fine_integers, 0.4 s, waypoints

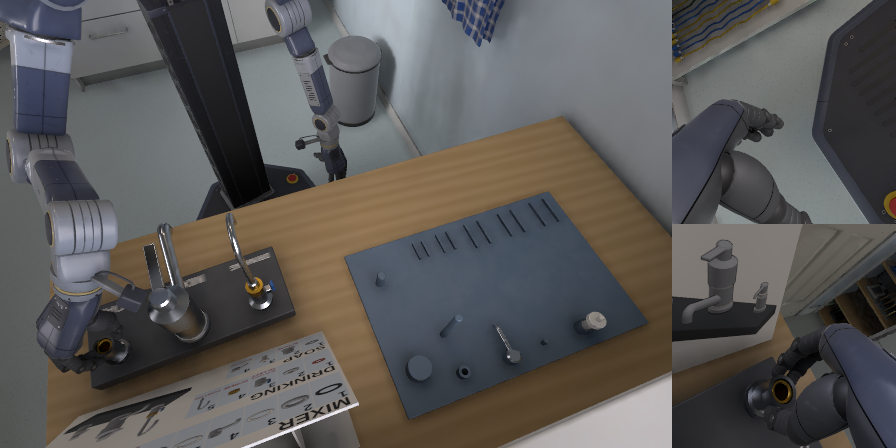R 480 -426 882, 0 1 -100, 35 -94 -1, 26, tips 14 26 124, 24 67 125, 6 67 124, -10 43 56, -22 41 51. L 82 240 435, -49 0 -87, -87 0 49, 96, tips 15 12 123, 21 -106 124, 4 -106 125, -13 -107 122, -28 -104 102. Base. Camera 803 -199 1505, -42 28 -86, 57 82 0
47977,-42630,88240,-30817,-5509,-67,2589,1438,2644,12420,2380,6747,12502,600,6719,12445,-1006,4306,5647,-2151,4126,5129,8198,23956,43548,19361,-19369,-5049,9600,1502,1201,12308,2112,-10568,12423,401,-10622,12529,-1256,-10690,12155,-2816,-10437,10222,0,0,0

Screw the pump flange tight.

48048,-42653,88269,-31414,99,-7,1043,1772,3444,12225,2294,6256,12397,601,6430,12355,-1020,4352,5582,-2098,4085,5158,8212,23923,43560,19365,-19381,-5011,9600,1501,1197,12309,2112,-10565,12424,401,-10619,12530,-1257,-10691,12154,-2817,-10436,10223,17,65,1
